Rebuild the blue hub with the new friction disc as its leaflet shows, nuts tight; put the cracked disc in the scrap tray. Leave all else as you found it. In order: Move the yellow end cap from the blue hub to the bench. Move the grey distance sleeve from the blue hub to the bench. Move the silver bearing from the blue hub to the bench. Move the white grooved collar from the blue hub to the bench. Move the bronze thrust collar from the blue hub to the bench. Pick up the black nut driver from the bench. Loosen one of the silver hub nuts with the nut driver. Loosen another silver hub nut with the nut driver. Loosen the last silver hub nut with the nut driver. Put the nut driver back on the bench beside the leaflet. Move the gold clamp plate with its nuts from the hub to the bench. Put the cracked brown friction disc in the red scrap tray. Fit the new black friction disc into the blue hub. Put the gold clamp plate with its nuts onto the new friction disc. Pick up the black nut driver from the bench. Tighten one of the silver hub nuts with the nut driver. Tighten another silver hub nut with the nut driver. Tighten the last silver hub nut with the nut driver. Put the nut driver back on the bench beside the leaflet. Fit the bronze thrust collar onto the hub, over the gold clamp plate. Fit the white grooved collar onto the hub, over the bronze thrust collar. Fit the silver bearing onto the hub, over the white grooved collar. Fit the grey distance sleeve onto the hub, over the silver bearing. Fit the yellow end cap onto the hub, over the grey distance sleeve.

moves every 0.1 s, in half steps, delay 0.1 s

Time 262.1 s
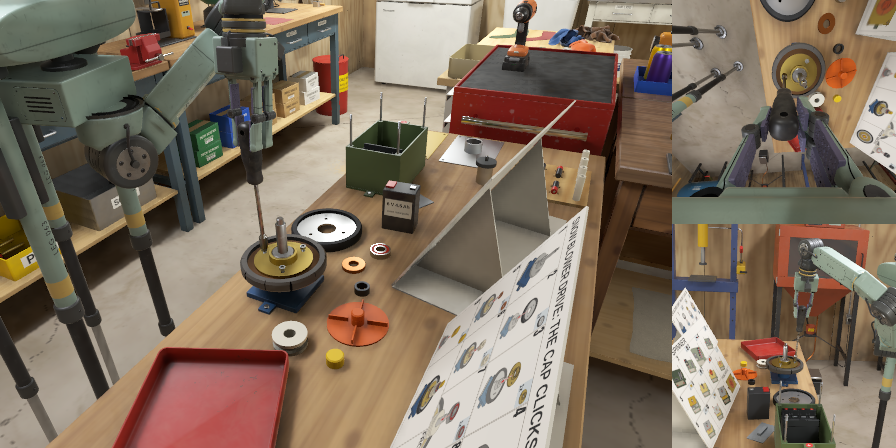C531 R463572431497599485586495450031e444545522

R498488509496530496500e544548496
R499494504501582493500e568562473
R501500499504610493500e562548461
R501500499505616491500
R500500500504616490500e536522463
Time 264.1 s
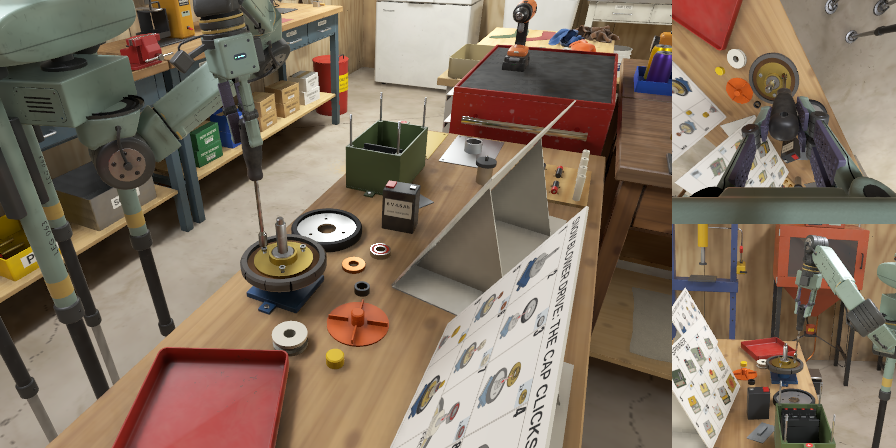C531 R462571432513599496458509590031e458555512

R500498500504618490500e493508526
R500500500504618490500e480496534
R499500501502616491500e487504526
R499500501504618490500e502518515
R500500500504618490500e524538495
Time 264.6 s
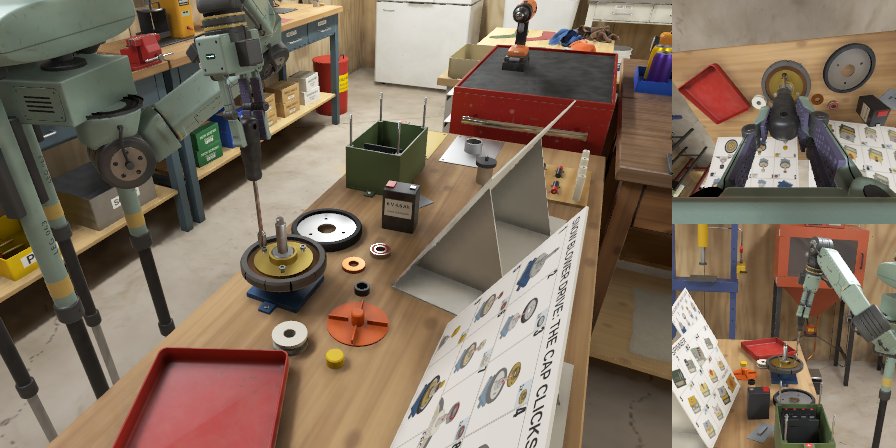C531 R462571432511598485563505578031e457558517

R500500500504614490500e525536487
R503504497505586494500e516520488
R504510493507540498500
R502512491
R501506496
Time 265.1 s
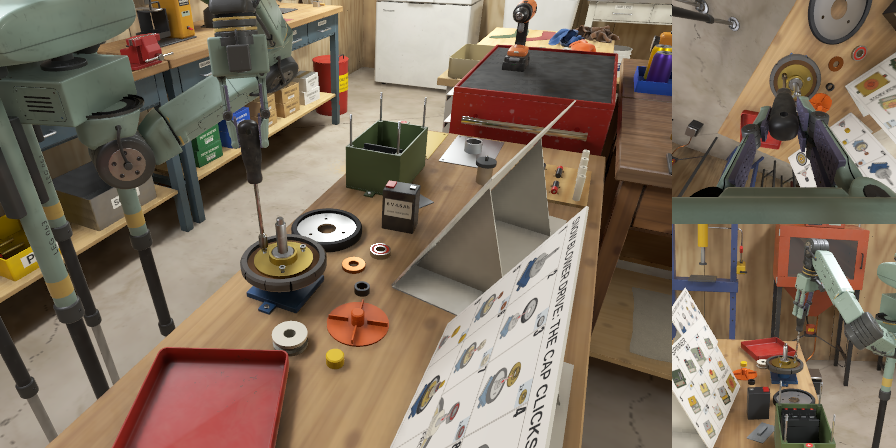C531 R462572431504599483598499518031e462565515

R500502500500500500500
hold
hold
R501502499500468503500
R500502497499420504500e462452525
R499502499497392506500
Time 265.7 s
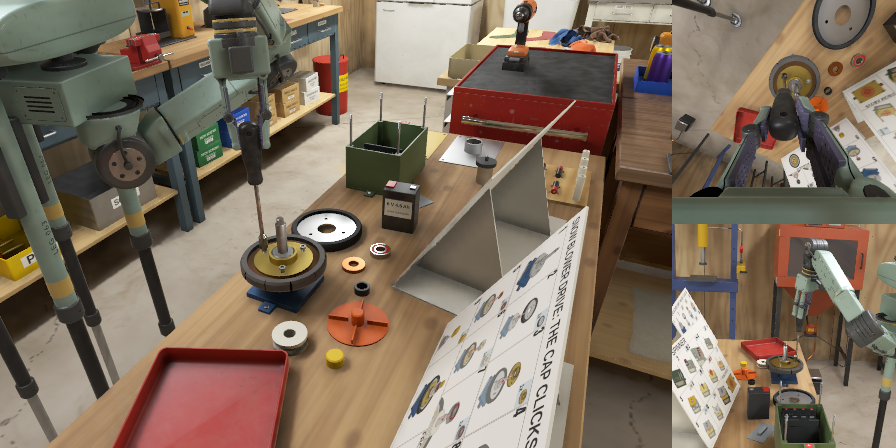C531 R463572430505599484594500534031e461563515

R500502500497382506500e436426523
R501502499499382507500e458446505
R501502499499384507500e487472488
R501502499499384507500e500484482
R503504500497380506500e503488479
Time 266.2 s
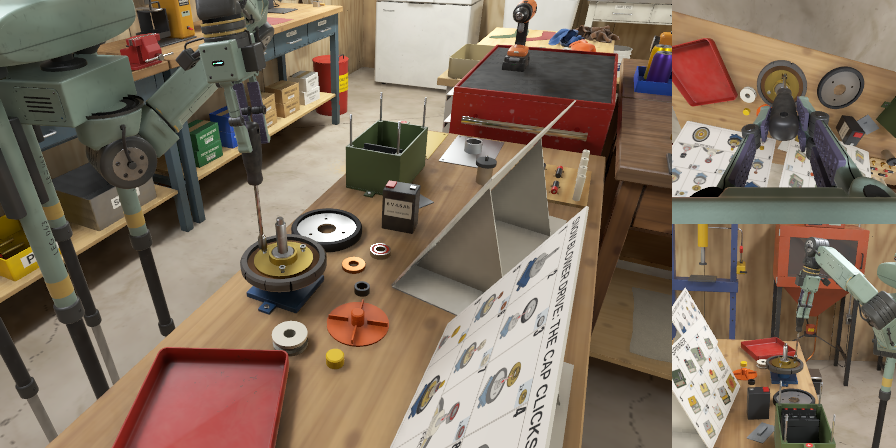C531 R463572430513599493514506599031e450548518

R501504499497382506500e510494477
R503504500499384507500e502488480
R503504500499380507500e500488482
R501504501497382506500e506498484
R501504501497382506500e511502488
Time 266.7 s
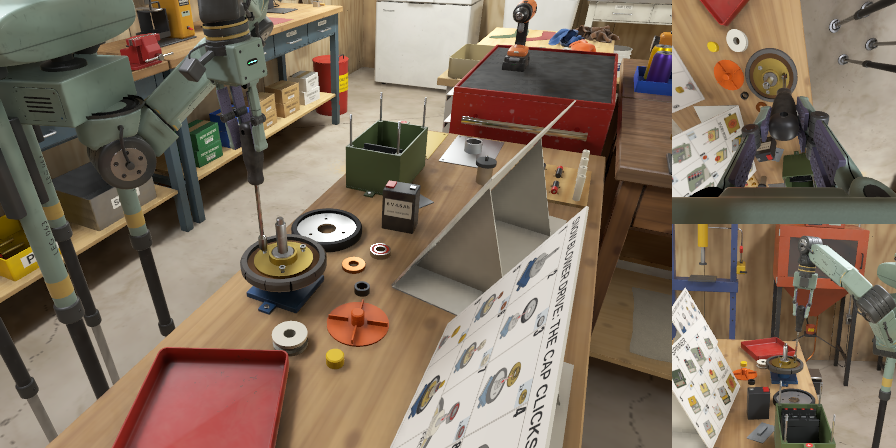C531 R463572430509600503417505556031e451545512

R501504501499384507500e510504492
R501504501499384507500e504504496
R500504503497382506500e500504503
R500504503497384506500e498504509
R501504501499384507500e496502513
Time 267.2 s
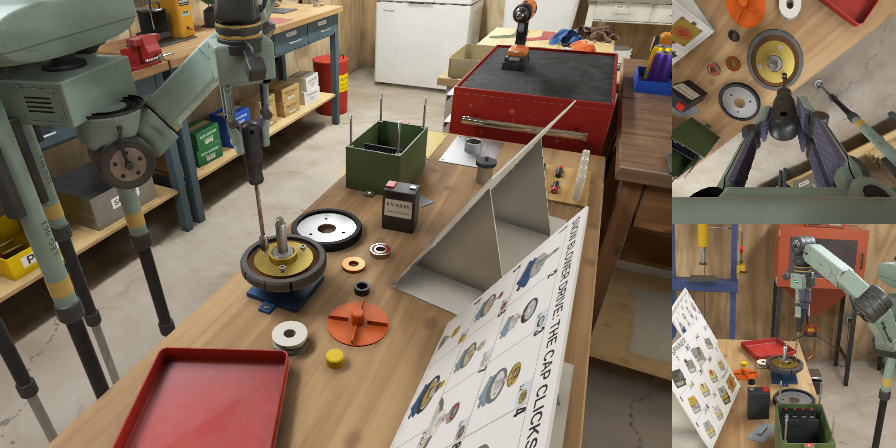C531 R463572430497600504413500451031e452545510

R500504500499382507500e492500517
R499504501499382507500e490502520
R499504501497380506500e486502525
R500504503496384507500e484502526
R500504500498384509500e483500525
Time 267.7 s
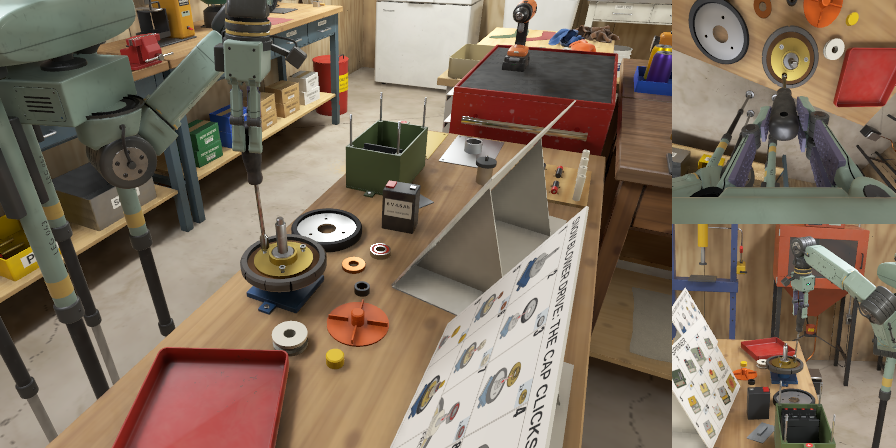C531 R463572431492599494506494400031e449545515

R499504499499386507500e484500523
R499504499499384507500e486500522
R500504500497384506500e486502522
R497498503496418504500e494510516
R496490507494472500500e508520512
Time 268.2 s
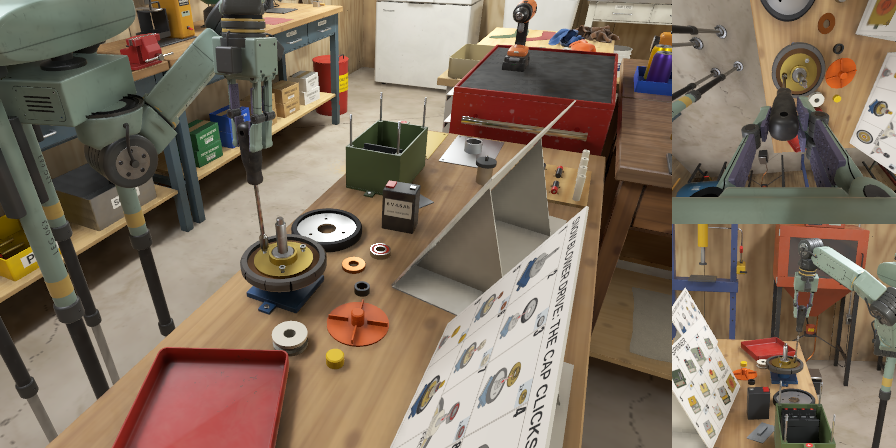C531 R462572431498599485590496457031e444545521

R496488507496530496500e544546496
R499494504501580493500e568562475
R501500501504608493500e559548462
R500500500505618491500
R500498500504616490500e536522463
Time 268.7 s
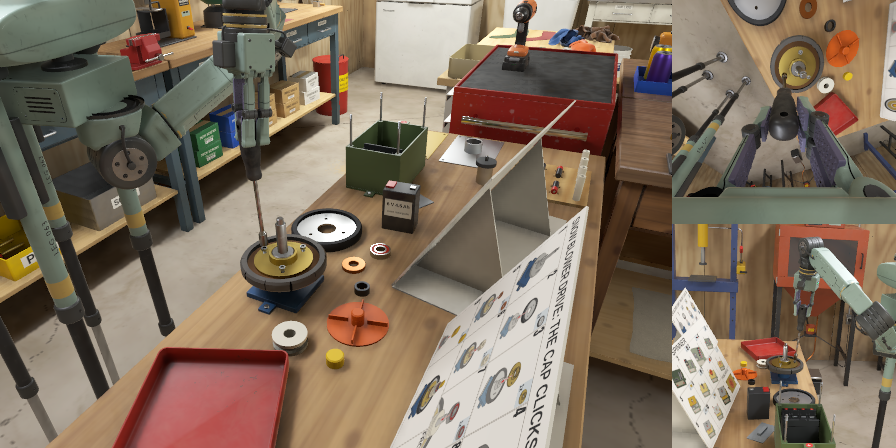C531 R462571432494599486554492416031e455556518

R500500500504616490500e517502472
R500500500504618490500e499484483
R500500500504614490500e488474492
R501498501504614490500e484470494
R501500501504616490500e484474497
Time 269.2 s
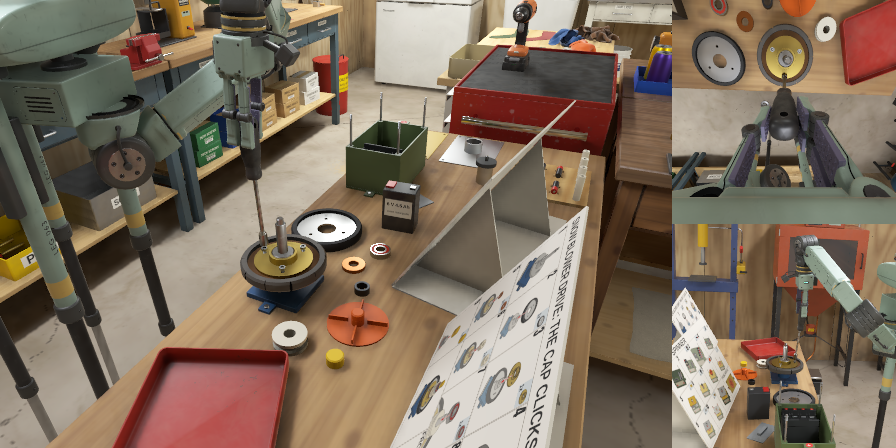C531 R462571432494600498449495414031e459556511

R501500499502616491500e489480498
R501500499502616491500e493486499
R500498500504616490500e496492499
R500498500504616490500e499500501
R501500499502616491500e503508503
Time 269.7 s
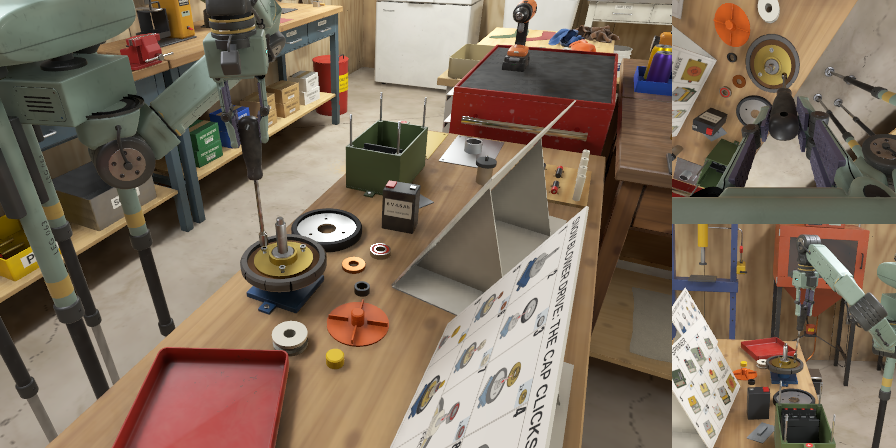C531 R462571432504600503400504504031e456551511

R501500499502618491500e507514504
R500500500504614490500e509518505
R499498499504618490500e512522505
R499500499505616491500e514526505
R499500499504618490500e513526506
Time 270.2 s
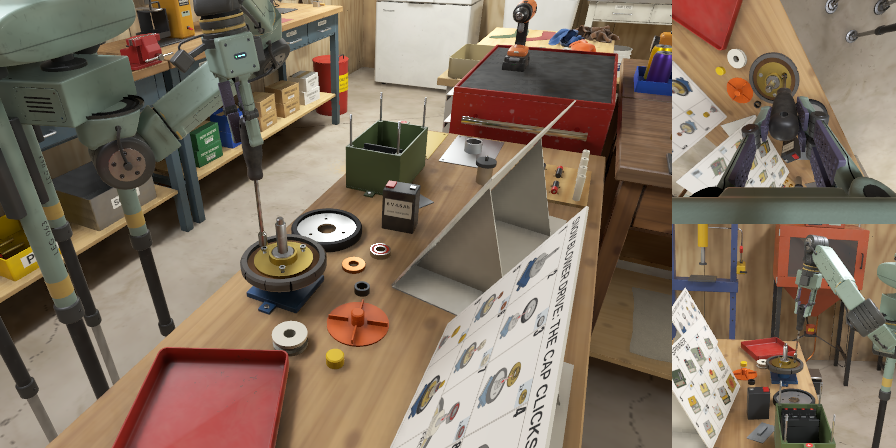C531 R462570432513599496460509591031e458555512

R499500499502616491500e493508523
R500500500505614491500e480494531
R499498501504616490500e486500525
R499498499504618490500e506522511
R500500500502616491500e524538495
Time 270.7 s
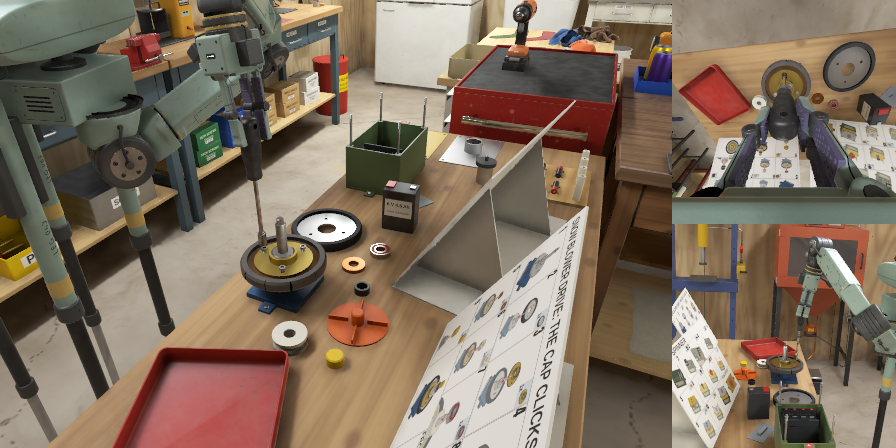C531 R462571432511598485563505577031e457558517

R500500500504614490500e522532490
R500504497504586493500e514518491
R502512491506540500500
R502512491506510503500
R501506496
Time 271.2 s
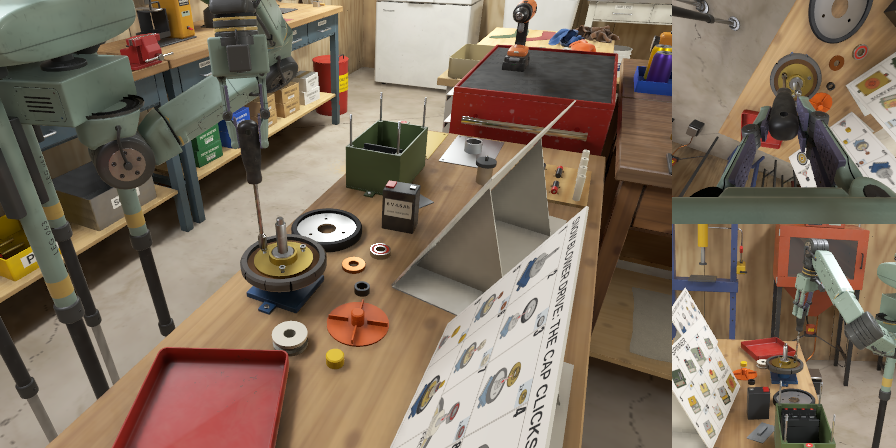C531 R462572430503599483599500517031e462564515

hold
hold
R501502499500492500500
R501502499500450503500
R500502500499406504500e453444531
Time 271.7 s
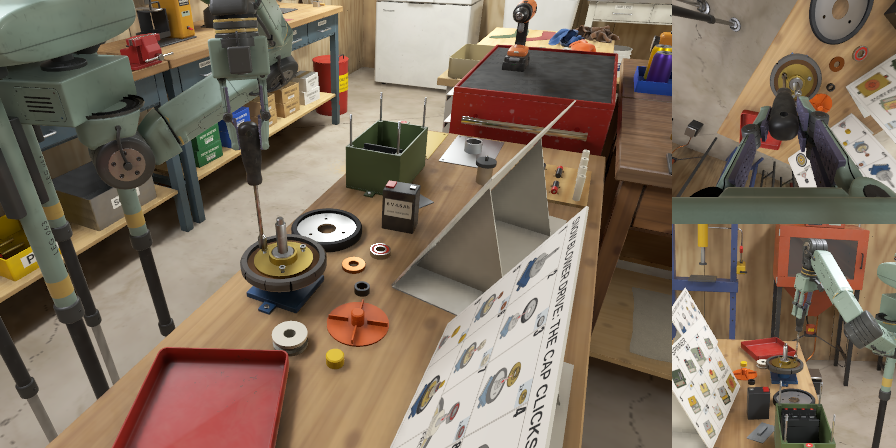C531 R463572430504599484597500523031e462564514

R500502500497384506500
R501502501497380506500
R503504500499382507500e470458497
R501504501499384507500e495482485
R501504501499382507500e500484479
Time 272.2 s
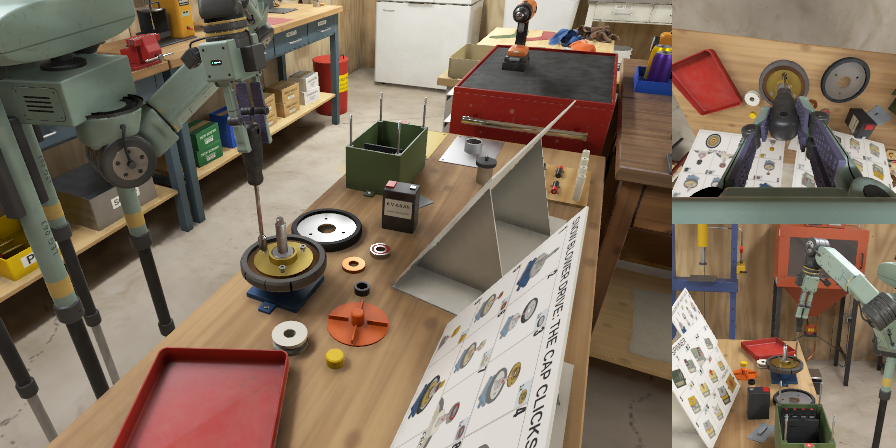C531 R463572430513599491526506596031e450549519

R501504501499382507500e506490478
R501504501499382507500e506490478
R501504501499384507500e500488482
R500504503499384507500e505494483
R499504501499382507500e509500484
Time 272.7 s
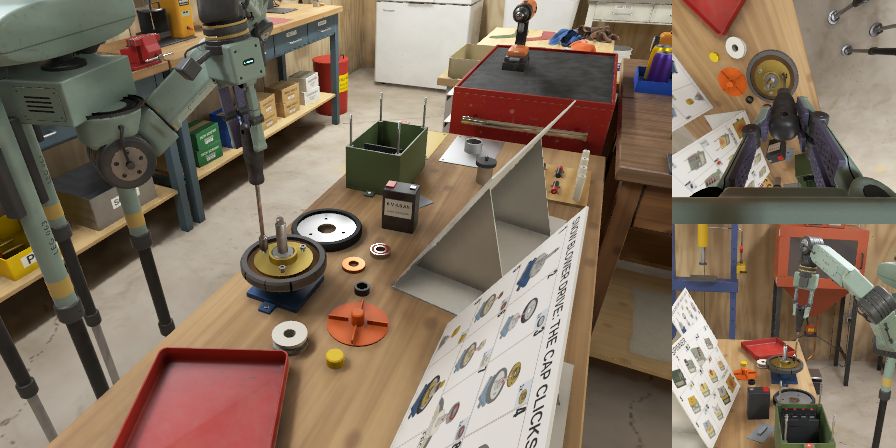C531 R463572430510599502426506567031e450545513

R501504501498382509500e509502487
R501504501498382509500e507504493
R499504501498382509500e504504498
R499504501499382507500e502504504
R499504501498384509500e499504510
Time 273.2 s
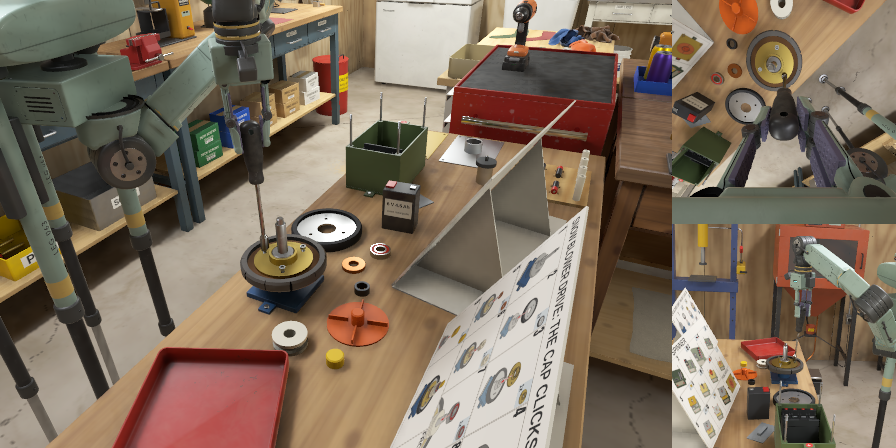C531 R463572431499600505407501464031e451545511

R500504500498380509500e495504514
R499504499496380507500e492502517
R499502499496380507500e488504522
R499502499496382507500e487502523
R499502499496382507500e486502525
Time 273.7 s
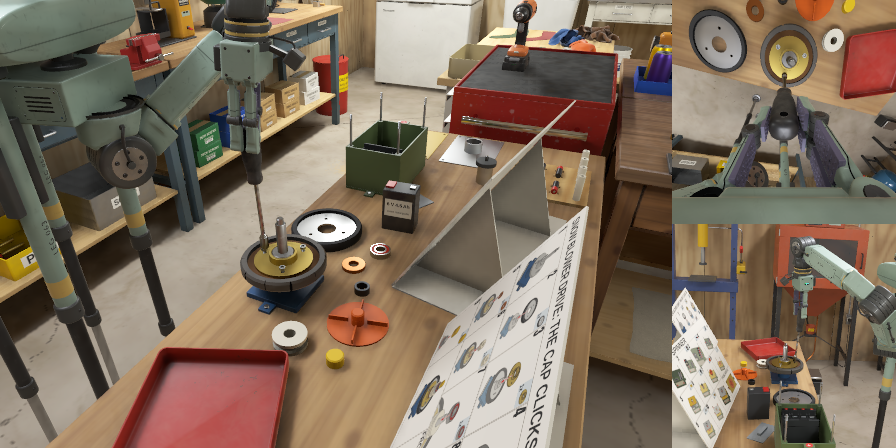C531 R463572431491600496492495400031e449545514

R499502499497384506500e486502525
R501502499497382506500e484502523
R501502499496382507500e484502523
R500502500497390506500e487502520
R499494504496436502500e499512516
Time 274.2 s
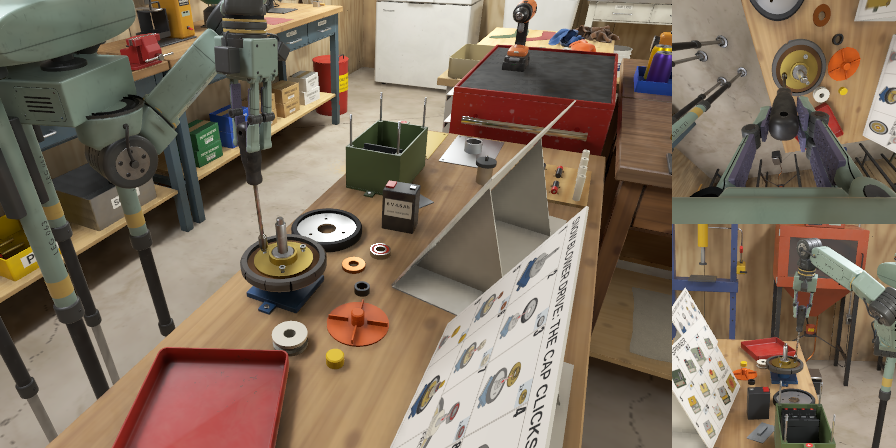C531 R462572430496599485585496448031e445545521

R498488509494494497500e522532509
R497490506497552494500e553554489
R499496501501596493500e565556467
R500500500505614491500
R499500501507618490500e546532458
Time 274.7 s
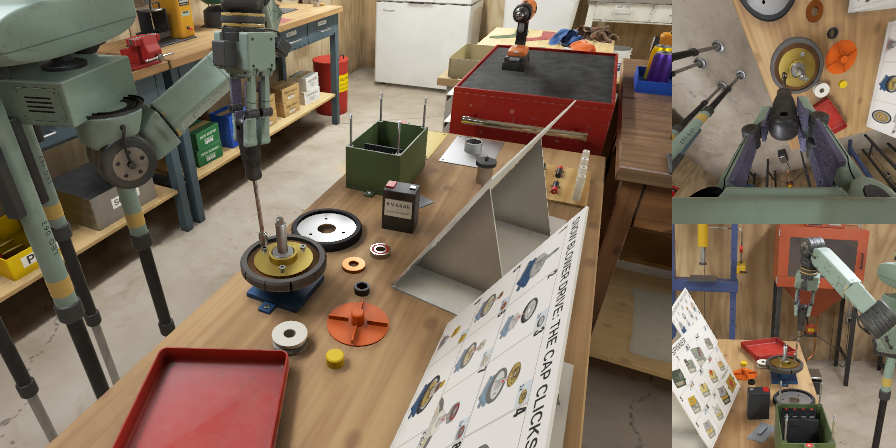C531 R462571432495599484565492424031e453555520

R499500501504616490500e528514466
R500500500504614490500e510496477
R501500501504618490500e494478486
R501500501504616490500e484468494
R501498501504618490500e484470497
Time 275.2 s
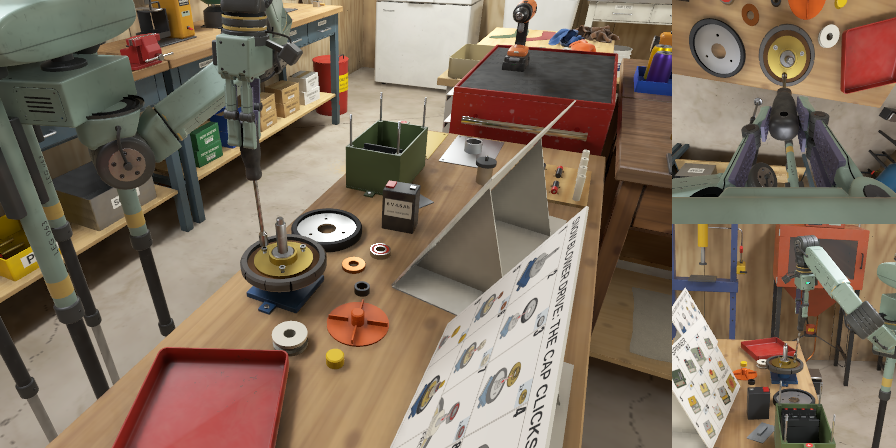C531 R462571432493600496461494408031e459557512

R500498500504614490500e487476496
R500500500502614491500e489484498
R501500501502614491500e492490500
R501498501504614490500e496496502
R501498499504616490500e501502501
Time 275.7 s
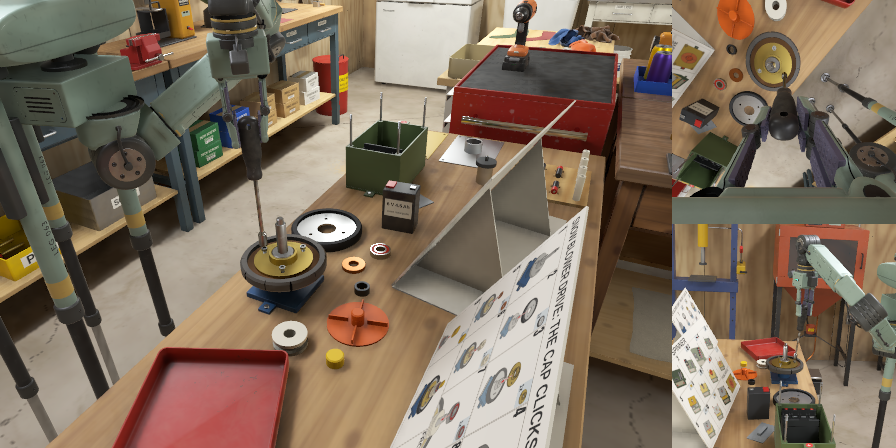C531 R462571432503600503400503492031e456551511

R501500499504618490500e504510504
R501500499502618491500e509516505
R500500500502614491500e512522508
R500500500504614490500e513524506
R500500497504616490500e514528505
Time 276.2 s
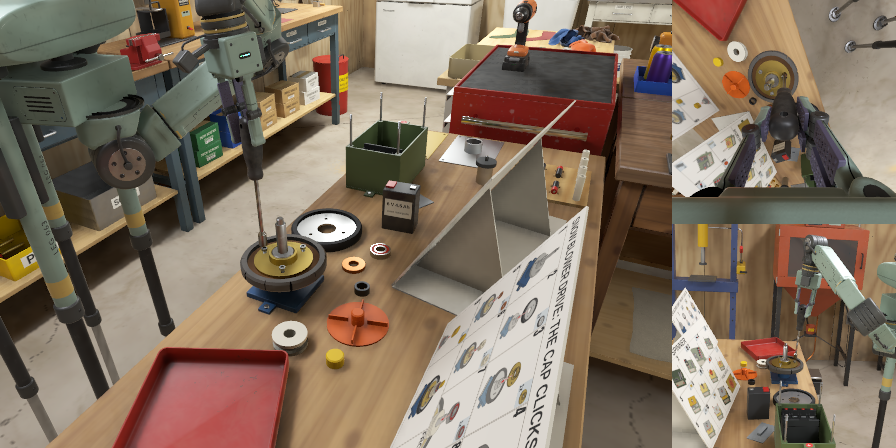C531 R462571432513599497447510584031e458554512

R500498497505618491500e506520511
R499500499505616491500e486500525
R499500499504618490500e482498529
R497498500504614490500e493506520
R500498500504616490500e510524507
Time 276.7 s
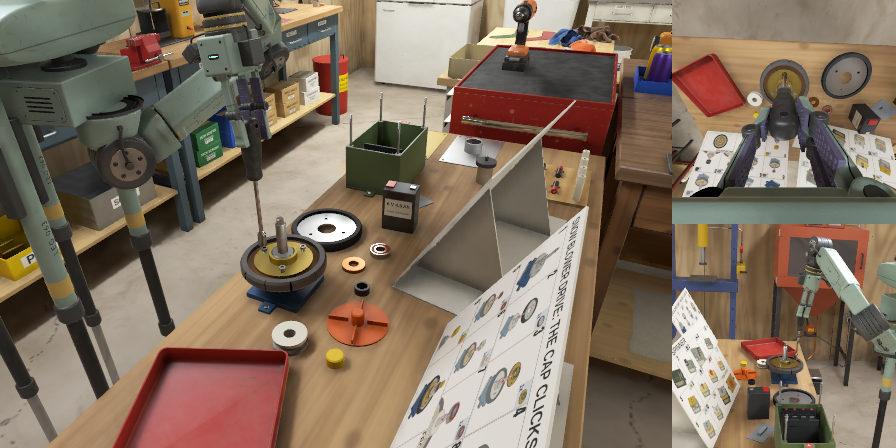C531 R462571431512598486552506586031e457558516

R500500500504618490500e528540490
R499502499502610491500e524532489
R503508494506568497500
R504512490506524500500e505498488
R502510491
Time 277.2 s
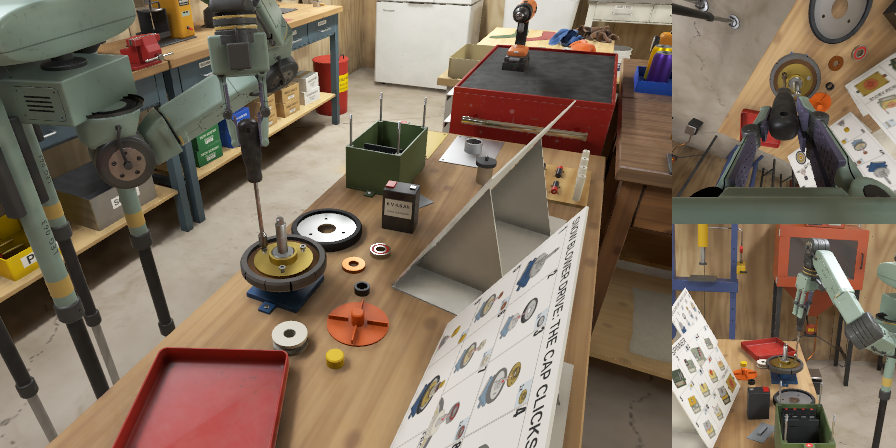C531 R462572431504598482598499517031e462565515

hold
hold
hold
R499494504499500499500
R496486504496498499500
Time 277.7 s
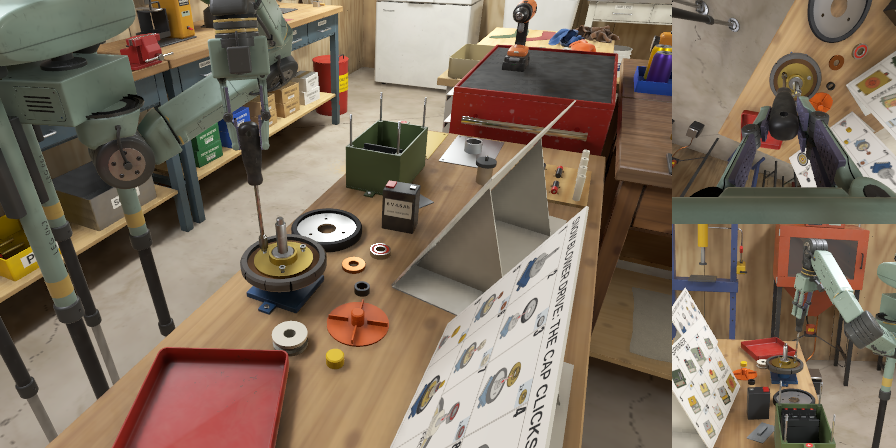C531 R463572430504598483599499517031e462564514

R493486483494494500500
R498492455493488505500
R519498431492472512500
R543500423488454522500
R564504426486444528500
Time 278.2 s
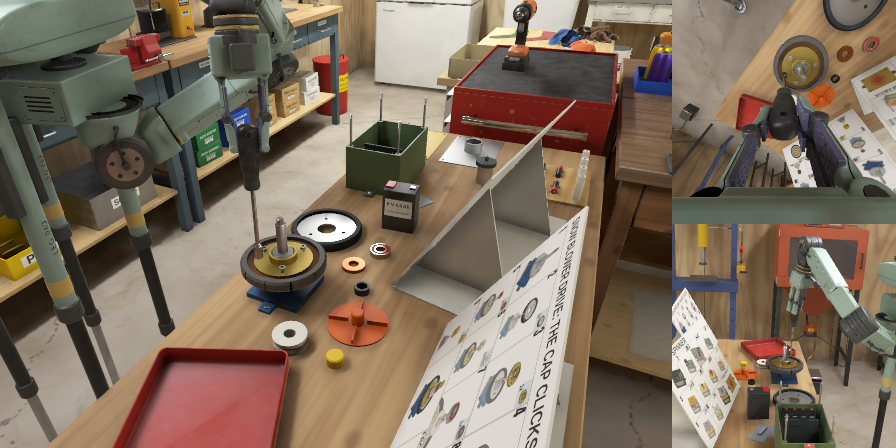C531 R465570420501597478594506532031e463561510

R577510432484438529500
R579518434485430535500e511504473
R574526430485422543500
R564534429488420549500
R556542429491420554500
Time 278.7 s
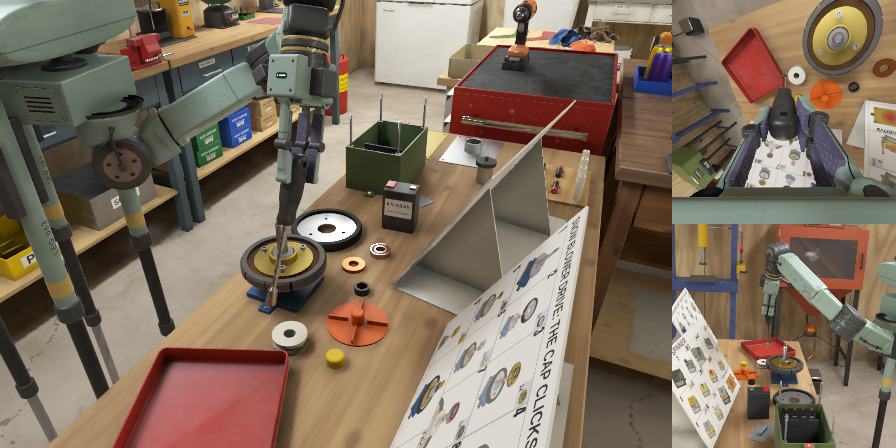C531 R484575401487591462549539577031e467562500

R547548430494420557500
R540552431497424560500
R537556426500424565500
R534558423501428568500e519536464
R528558418505432569500
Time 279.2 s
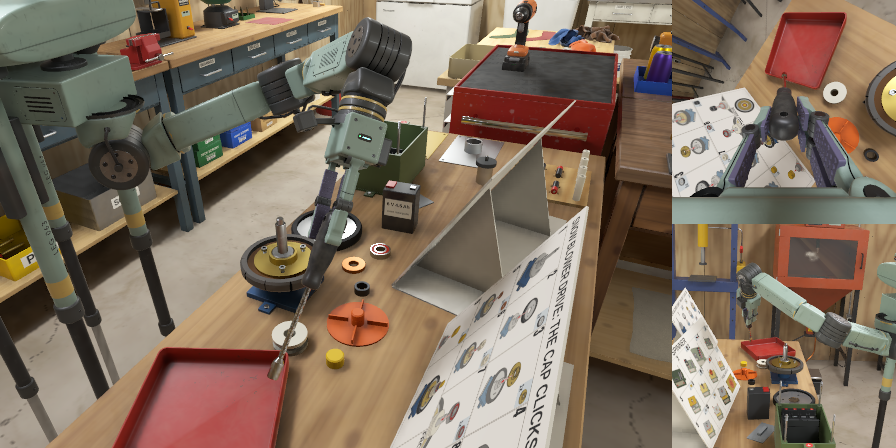C531 R496588381471579445464544582031e472570491

R525558412508436569500
R521556408508444566500
R517554410507454561500
R511554419508464551500
R508552434506472538500
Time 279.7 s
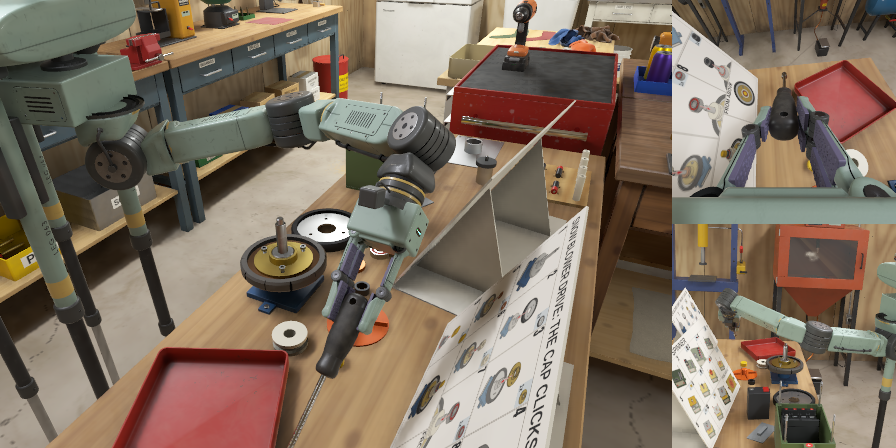C531 R502603357460562433414500551031e477581475

R505542456503482524500
R504532471502490513500
R505528491507498504500
R507530507513504498500
R511534515518508495500
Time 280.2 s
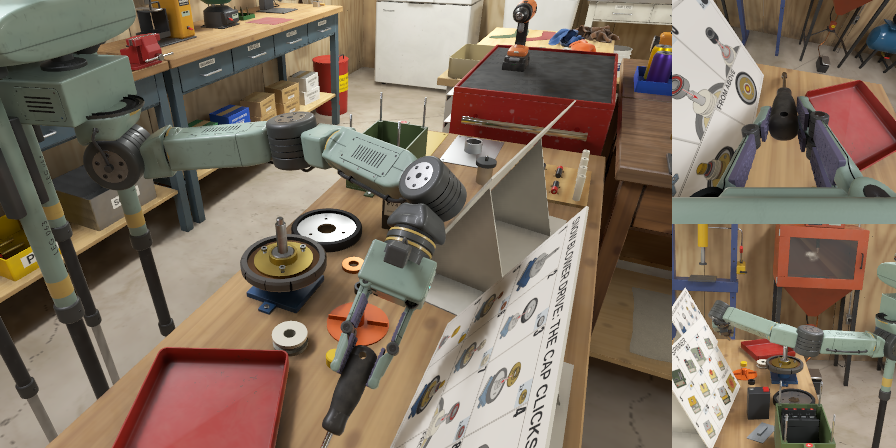C531 R503614349458560432410484541031e477588464

R512540516521508492500
R511548515522508490500
R509552514525510490500
R508552512526512489500
R505550510525512487500
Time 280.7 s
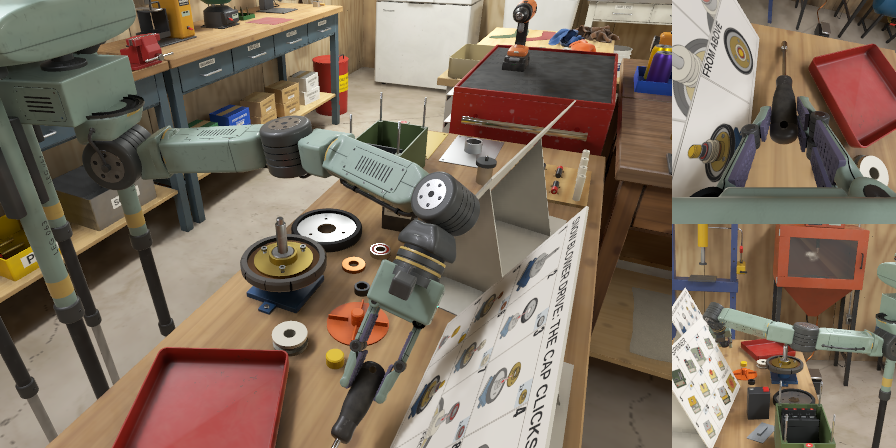C531 R506625353457574448413481546031e475588456

R503546506522508488500
R501540501519508491500
R500530500515506492500
R500520500510504495500
R501512501506502497500
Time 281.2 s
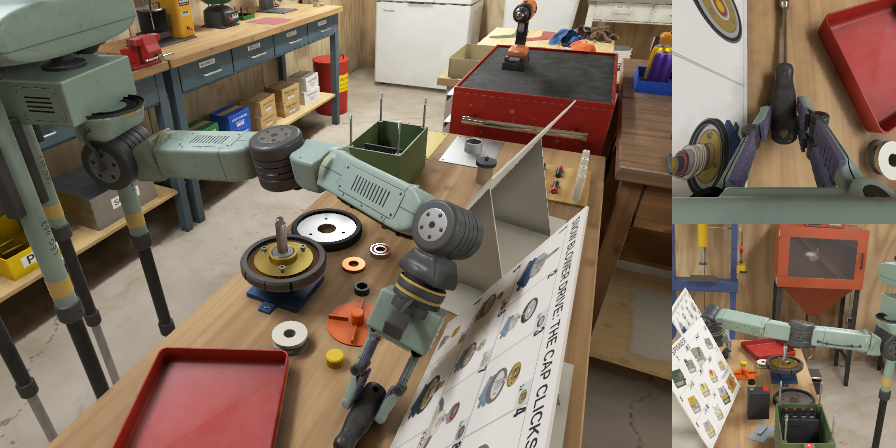C531 R507635354460584463415481549032e472588445

hold
R500502500
hold
R500500500503500497524
hold
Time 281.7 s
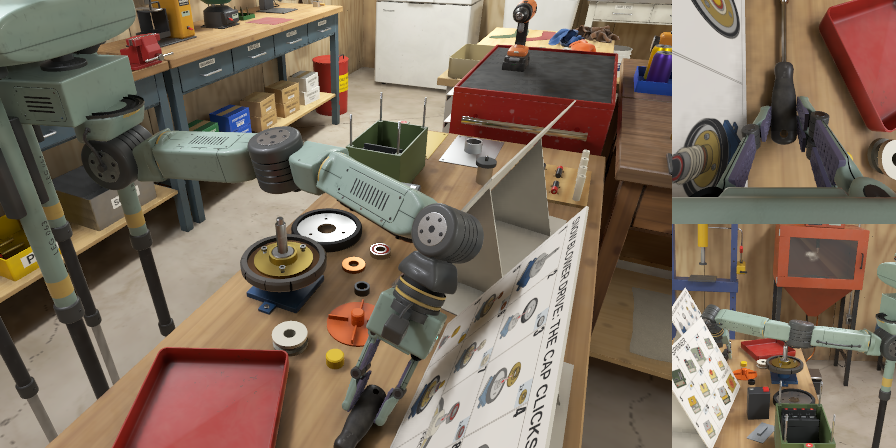C531 R507636354460584464415481550031e472589444

hold
hold
hold
hold
R500496500
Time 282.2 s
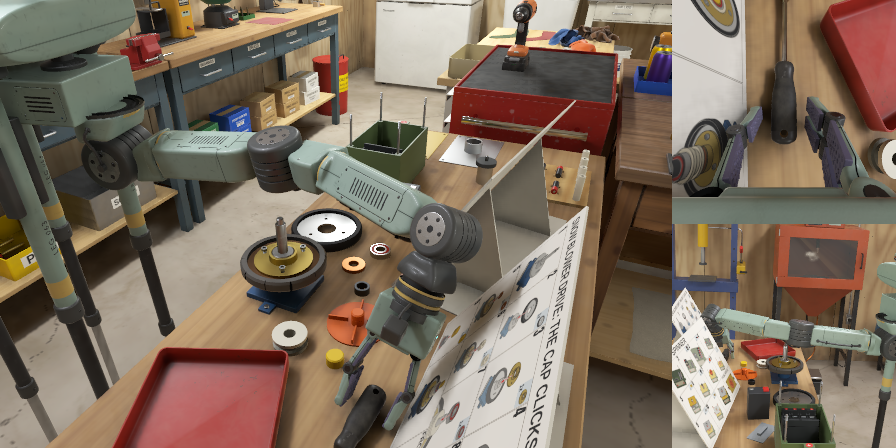C531 R507636354461585465415481550056e472588444

R500476500
R500452500501498501500
R499428501507492501500
R493416507513484501500
R483414528518474500500e498432536
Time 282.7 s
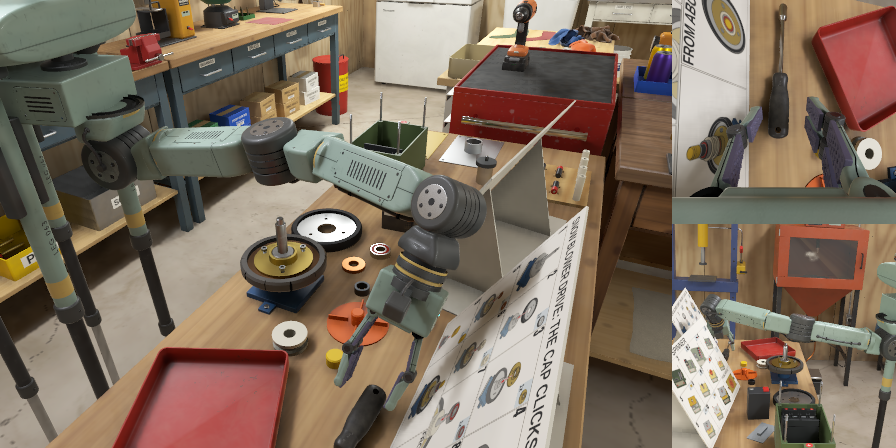C531 R507625355462586467413479545056e470584442

R474420552523466502500e504420573
R464440575527460500500e504422600
R458458589528456499500e506440610
R452468594528452499500e504464612
R454470593528452499500e501480598
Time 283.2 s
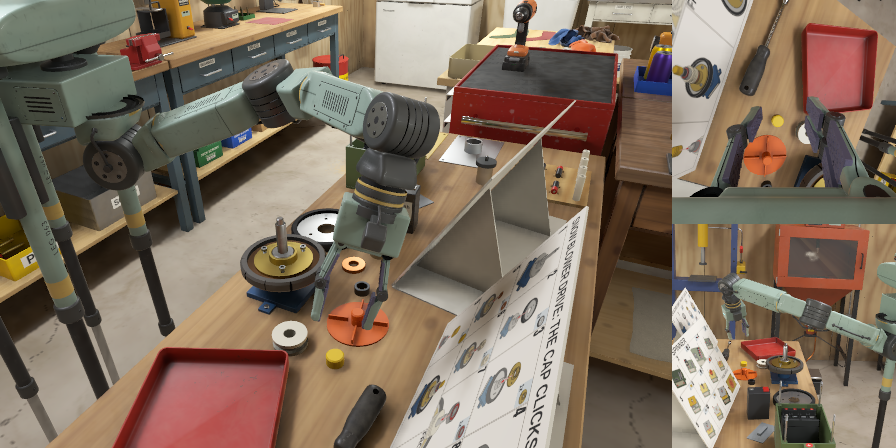C531 R498608372473593475404474507056e471565462

R452472594527450497500e497488589
R452472594527448494500e496494582
R452472594525446493500e491496578
R452472592522448493500e487492571
R452472594519450493500e478484572
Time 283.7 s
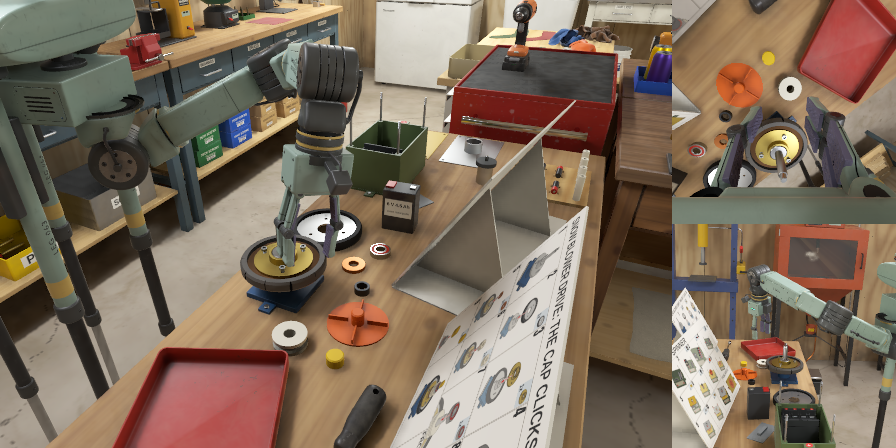C531 R485600397488599488412484455056e469561487

R452474594518452492500e477488571
R454480593515458492500e475494569
R458494589512464492500e470490570
R471524562510474495500
R486554530506486497500
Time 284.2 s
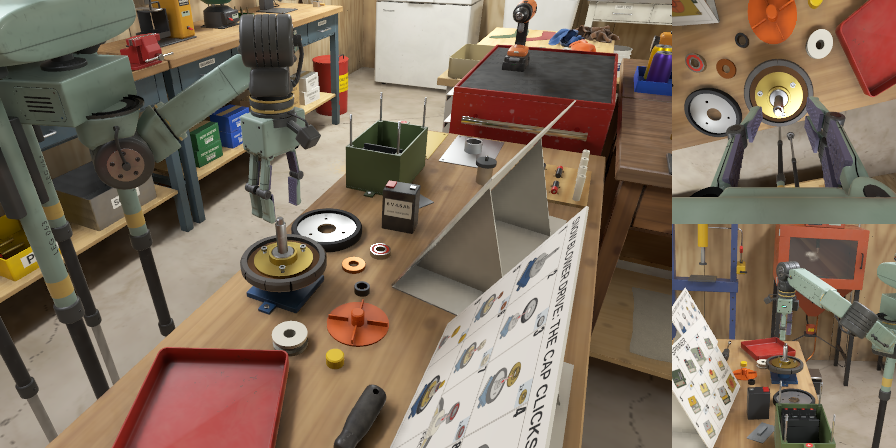C531 R473596421500600498436498423056e462558508

R496572510
R500574503
R500568500
R500562500
R500548500
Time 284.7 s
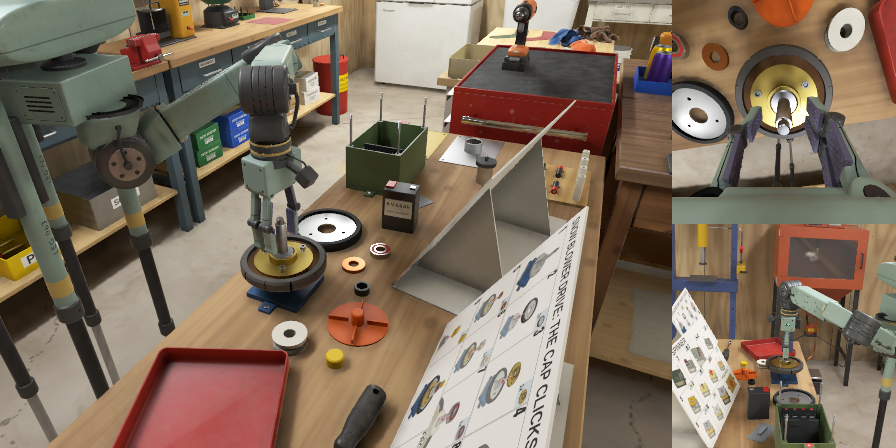C531 R472615423500600500439500421056e462563513

R500536500
R500520500
hold
hold
hold
hold
